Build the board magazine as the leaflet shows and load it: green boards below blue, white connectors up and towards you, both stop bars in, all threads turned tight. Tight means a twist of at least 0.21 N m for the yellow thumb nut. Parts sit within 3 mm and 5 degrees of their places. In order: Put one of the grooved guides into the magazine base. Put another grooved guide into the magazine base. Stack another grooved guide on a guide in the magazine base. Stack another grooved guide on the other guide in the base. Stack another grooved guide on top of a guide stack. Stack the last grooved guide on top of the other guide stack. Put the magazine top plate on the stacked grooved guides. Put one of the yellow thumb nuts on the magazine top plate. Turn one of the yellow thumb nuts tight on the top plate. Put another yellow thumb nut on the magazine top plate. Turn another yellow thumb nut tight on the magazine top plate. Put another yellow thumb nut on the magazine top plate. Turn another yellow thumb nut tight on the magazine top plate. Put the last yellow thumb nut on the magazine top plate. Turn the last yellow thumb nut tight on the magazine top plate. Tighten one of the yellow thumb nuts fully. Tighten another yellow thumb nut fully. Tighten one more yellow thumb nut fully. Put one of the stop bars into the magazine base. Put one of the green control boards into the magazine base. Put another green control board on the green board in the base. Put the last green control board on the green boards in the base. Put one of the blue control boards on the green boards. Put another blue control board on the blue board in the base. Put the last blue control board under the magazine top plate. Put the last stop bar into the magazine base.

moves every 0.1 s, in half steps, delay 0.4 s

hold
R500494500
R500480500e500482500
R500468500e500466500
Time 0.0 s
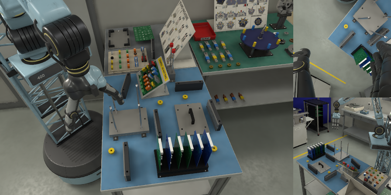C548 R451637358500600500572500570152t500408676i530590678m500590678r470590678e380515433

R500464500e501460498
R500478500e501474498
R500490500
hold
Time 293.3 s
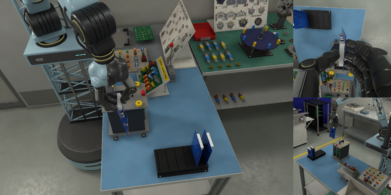C548 R467633367511599501401511489007t500484675i530514677m500514678r470514678e398513450

R380526538506500460500
R383538540507500459500
R388552541506500457500
R401564540506498460500
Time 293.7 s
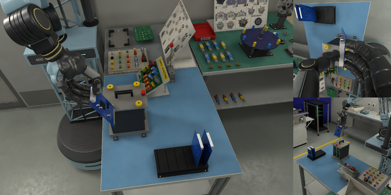C548 R443632374538593503408538490007t500484675i530514677m500514678r470514677e383506464

R416570539505498462500
R431574535505498465500
R444574531505500469500
R459572527504500473500
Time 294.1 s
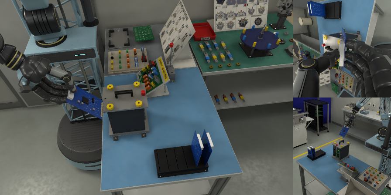C548 R420639383563578506423563492007t500484675i530514677m500514678r470514677e375505462

R470570525505500476500
R477570523505498476500
R482570522505498476500
R488568521502500477500
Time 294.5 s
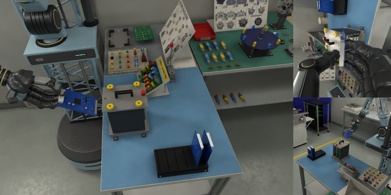C548 R406653390580559508441581494007t500484675i530514677m500514678r470514677e369513441

R492568519502500477500
R495568518503500478500
R498570516503500478500e427602419
R503568517503500478500e401604435
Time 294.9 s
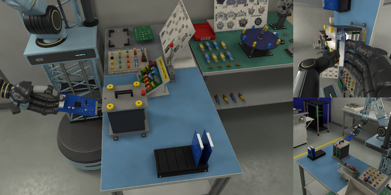C548 R401668395589544510456590495007t500484675i530514677m500514678r470514677e361527417

R503568517503500478500e384610450
R505566513502500480500e401614457
R509564511502500480500e431614456
R509546509500502486500e464584467
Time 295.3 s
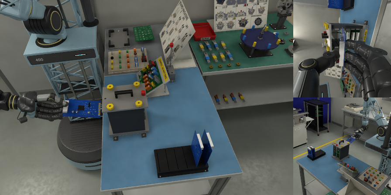C548 R400682398595529510471596497007t500484675i530514677m500514678r470514677e349547398

R504522505500502493500
R500504503
hold
hold
